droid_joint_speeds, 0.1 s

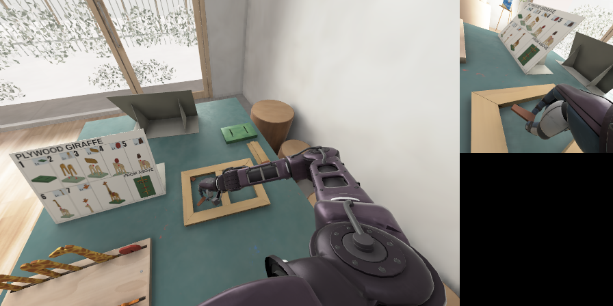R joints 56 48 -95 110 28 -34 63, 432 -56 844, -7 25 -97, 88 48 6, 6, tips 13 26 104, 13 52 106, 6 37 60, -9 34 53, -18 33 48. Torso joints 726. Base. Head -24 48. Camera 123 -35 1446, 61 -27 -75, -41 -91 0

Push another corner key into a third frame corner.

[-0.05, -0.17, -0.11, -0.24, 0.01, 0.23, -0.18, 1.00, 0.000, 0.000, 0.000, 0.000, 0.000, 0.000, 0.000, 0.000, 0.000, 0.000, 0.000, 0.000, 0.000, 0.000, 0.000, 0.001, 0.000, 0.000, 0.00, 0.00, 0.00]
